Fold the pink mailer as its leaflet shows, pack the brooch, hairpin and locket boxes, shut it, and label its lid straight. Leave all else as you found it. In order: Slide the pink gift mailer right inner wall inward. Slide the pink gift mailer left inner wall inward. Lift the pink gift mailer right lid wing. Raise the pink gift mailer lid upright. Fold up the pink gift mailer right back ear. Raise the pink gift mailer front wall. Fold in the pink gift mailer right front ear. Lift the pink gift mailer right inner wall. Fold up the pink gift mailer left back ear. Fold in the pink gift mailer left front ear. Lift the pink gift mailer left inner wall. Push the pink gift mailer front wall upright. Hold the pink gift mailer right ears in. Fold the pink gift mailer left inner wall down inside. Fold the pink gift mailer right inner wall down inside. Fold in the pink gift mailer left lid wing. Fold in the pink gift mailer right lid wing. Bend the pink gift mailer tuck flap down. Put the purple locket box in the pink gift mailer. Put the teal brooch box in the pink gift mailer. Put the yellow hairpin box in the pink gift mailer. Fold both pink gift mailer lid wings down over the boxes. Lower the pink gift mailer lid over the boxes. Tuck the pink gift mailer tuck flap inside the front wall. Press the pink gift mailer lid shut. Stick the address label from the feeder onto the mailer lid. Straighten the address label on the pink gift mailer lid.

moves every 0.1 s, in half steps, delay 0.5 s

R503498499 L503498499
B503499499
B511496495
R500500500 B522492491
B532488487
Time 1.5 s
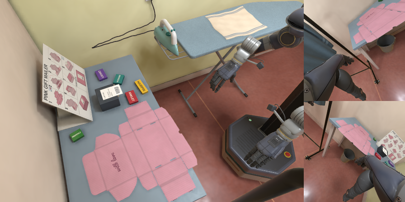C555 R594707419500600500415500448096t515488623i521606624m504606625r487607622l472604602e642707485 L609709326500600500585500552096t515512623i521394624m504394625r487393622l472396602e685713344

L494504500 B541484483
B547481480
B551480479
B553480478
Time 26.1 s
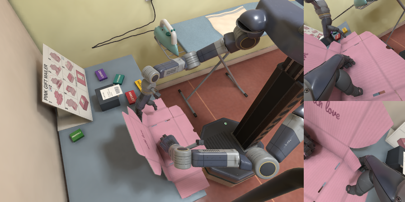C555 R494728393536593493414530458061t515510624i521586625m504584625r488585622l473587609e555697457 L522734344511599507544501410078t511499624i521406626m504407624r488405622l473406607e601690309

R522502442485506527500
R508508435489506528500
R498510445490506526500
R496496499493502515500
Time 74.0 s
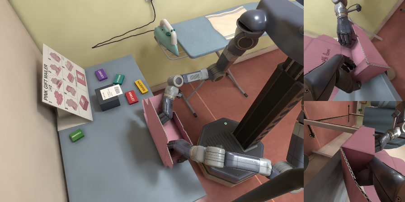C555 R501729380421552466540500408000t515543624i520555625m505554625r488553622l472551609e593720455 L523727331461591485545505411044t515481624i520423625m504422625r488425622l472423609e626700299

Lt500491498i500505499m500503500r500503500l500503500
Lt500490498i500506499m500503500
Lt501489498i500507499m500503500r500502500l500502500
Lt501488498i500507499m500503500r500502500l500502500
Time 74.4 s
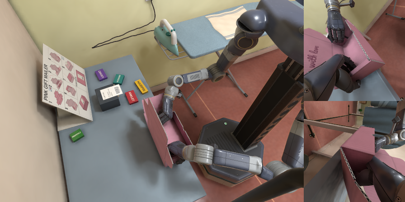C555 R501729380421551466540500408000t515543624i520555625m505554625r488553622l472551609e593720455 L523732330476595478542490410035t515477624i521428625m504426624r488428622l472427609e616694297

L501500503t501487497i500507499m500503499r500502500l500502500
L502498501t502485496i500507499m500503499r500502500l500503500
L502498501502502501500t502485496i499507499m500503500r500503500
L502498501506502502500t502484496i499507499m500503500l500502500
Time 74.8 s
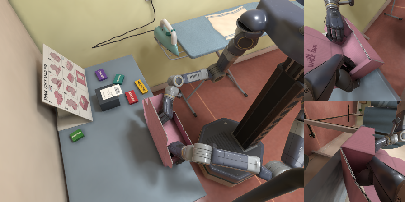C555 R501729380421551466540500408000t515543624i520555625m505554625r488553622l472551609e593720455 L523732330478595477543488410029t515474623i521430624m504430624r488431622l472429609e615692297

L504496499511502504500t502485496i500508498m500504500r500502500l500502500
L505494497515502507500t503485495i500509497m500504499r500503500l500503500
L503494497518502508500t502485495i500509497m500504499r500503500l500504500
L503494499522504509500t502485495i499508498m500504499r500503500
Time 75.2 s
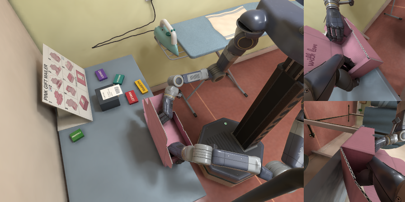C555 R501729380421551466540500408000t515543624i520555625m505554625r488552622l472551609e594720455 L523732329478595477542488410020t515469623i521435624m504433624r488434622l472432609e615692297

L503494499522504509500t502485495r500502500l500502500
L502496501520504509500t503484494i500509498m500504500r500505498l501502500
L502496501521504507500t503482493i500511496m500505499r500506498
L502496501519502506500t503480492i500511496m500506498l501503499e510508503
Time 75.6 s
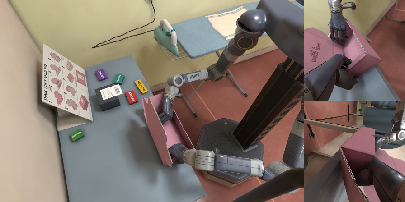C555 R501729380421551466540500408000t515543624i520555625m505554625r488552621l472551609e594720455 L524732328474596485541497409008t515462621i521441623m504438623r488437622l472435609e618694297

L500496500515500507500t503478491i499512496m500506498l500504499
L500496500508500507500t504477490l500504499
R497508495 L496498499496498513500t504476490i499512495r501506498
R492510493 L492500500485494520500t504475489m500506497
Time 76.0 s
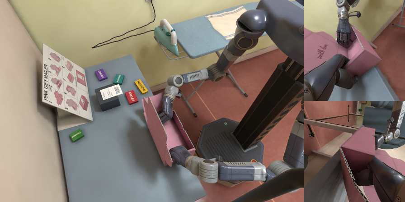C555 R501729380421551466540500408000t515543624i519555625m505554625r488552621l472551609e594720455 L524731328468595503538516409005t515461622i521443624m504440624r487439622l472436610e622699299

R490510493 L492502500480494523500t504475488i500513494
R489510494 L492502500480494525500t504474488m500507496r501507497
R487510494 L490502499480494525500m501508496
R487510494 L490502499480494525500
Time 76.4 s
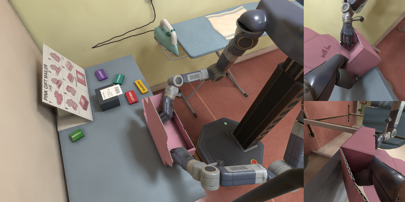C555 R501729380421551466540500408000t515543624i519555625m505554625r488552621l472551609e594720455 L524731328465593509536522409004t515461622i520443624m504441624r487439622l472436610e623699299

R489510494 L492504498480494525500
R489508494 L492504498480494525500e526520517
R487508494t504531484m500491495 L490504497480494525500e526520519
R487508496500498500500t503524489i500482492m500493496r501495497 L490504497480494523500e523520522
